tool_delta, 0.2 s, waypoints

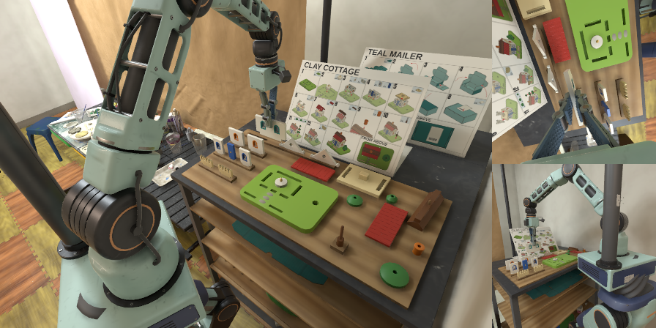R 31 433 783, 0 100 2, -66 1 -75, 8. Base. Camera 598, -7 61 79, 99 11 0

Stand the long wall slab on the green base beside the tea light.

R544526499499500500492 B500500500
